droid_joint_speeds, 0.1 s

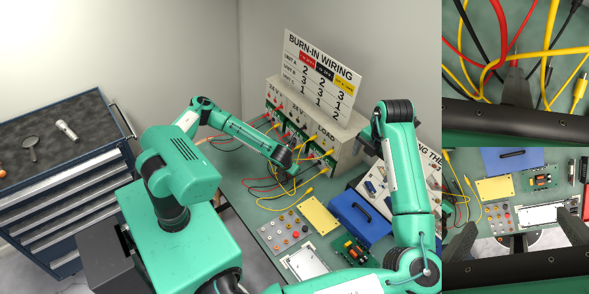R joints 97 21 -69 78 -89 115 -121, 644 -95 1216, 0 0 -100, 0 -100 0, 110. L joints 73 43 -97 103 49 -72 86, 629 222 840, 39 11 -91, 27 -96 0, 0. Torso joints 660. Base. Camera 1 -417 2004, 29 60 -75, 86 -50 -7

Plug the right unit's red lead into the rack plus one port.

[0.00, 0.00, 0.00, 0.00, 0.00, 0.00, 0.00, 0.00, 0.00, -0.02, 0.02, -0.15, 0.05, 0.07, -0.12, 1.00, -0.001, 0.000, 0.000, 0.00]
